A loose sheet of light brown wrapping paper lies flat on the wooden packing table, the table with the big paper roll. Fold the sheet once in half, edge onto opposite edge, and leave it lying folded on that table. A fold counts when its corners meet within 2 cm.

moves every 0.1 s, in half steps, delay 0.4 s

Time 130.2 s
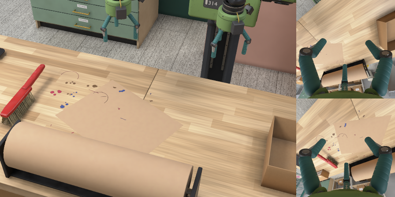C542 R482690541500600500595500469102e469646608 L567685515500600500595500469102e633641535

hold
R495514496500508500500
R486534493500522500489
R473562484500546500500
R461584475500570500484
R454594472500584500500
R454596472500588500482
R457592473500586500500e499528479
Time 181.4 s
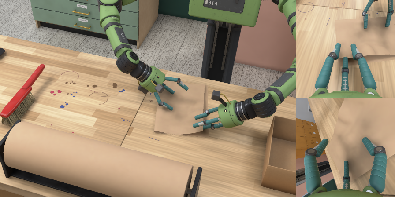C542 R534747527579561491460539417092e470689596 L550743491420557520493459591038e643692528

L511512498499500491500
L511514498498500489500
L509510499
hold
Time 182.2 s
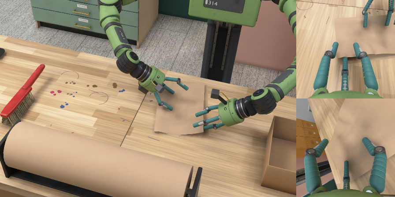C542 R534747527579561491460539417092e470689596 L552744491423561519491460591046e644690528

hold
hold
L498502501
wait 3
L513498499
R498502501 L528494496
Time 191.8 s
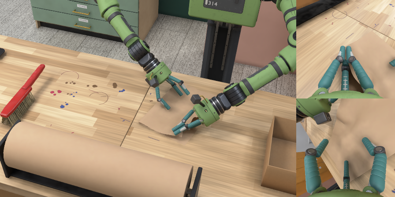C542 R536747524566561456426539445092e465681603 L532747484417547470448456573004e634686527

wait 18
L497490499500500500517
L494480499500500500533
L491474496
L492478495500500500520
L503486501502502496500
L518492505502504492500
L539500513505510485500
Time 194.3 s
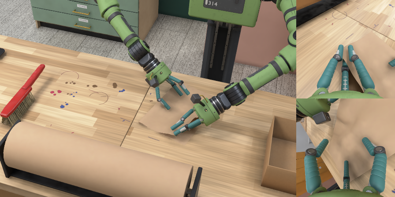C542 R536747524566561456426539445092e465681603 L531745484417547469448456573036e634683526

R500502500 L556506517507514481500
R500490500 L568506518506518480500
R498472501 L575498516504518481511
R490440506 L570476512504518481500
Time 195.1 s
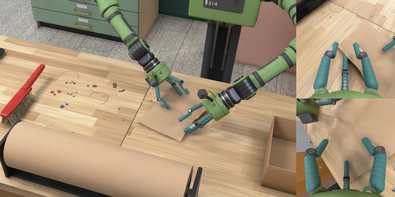C542 R536744524566562456426539445092e464679604 L543743487422559480450460577052e643674526

R435428544500500500500 L505396508501512487500e497426514
R452456533 L502432506e495452510
hold
hold
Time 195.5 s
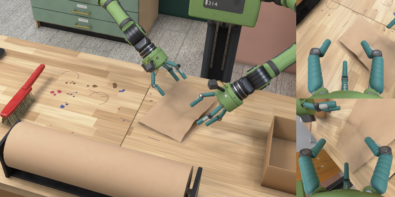C542 R530728528565562456426539445102e461672615 L550729489426566488454462581100e648662529

R501500497
hold
hold
hold
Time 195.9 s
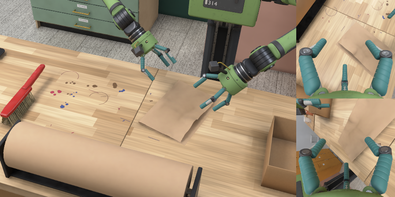C542 R522720534565562456426539445102e459671622 L551718490429570492456464582102e647655530

R500500500
hold
hold
hold
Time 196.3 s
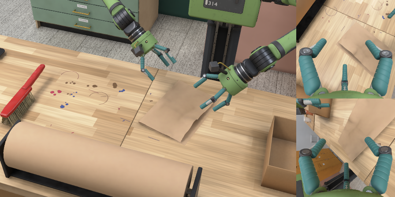C542 R522720534565562456426539445102e459671622 L551718490428569492456464582102e647656530

hold
hold
hold
hold
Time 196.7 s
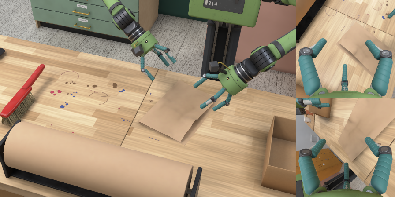C542 R523720534565562456426539445102e459671622 L551718489428569492456464582102e647656530

hold
hold
hold
hold
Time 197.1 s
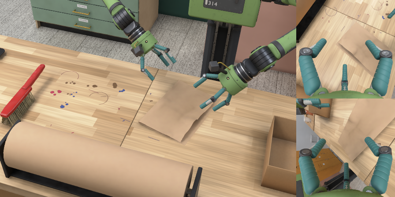C542 R523720534565562456426539445102e459671622 L551718490428569492456464582102e647656530

done
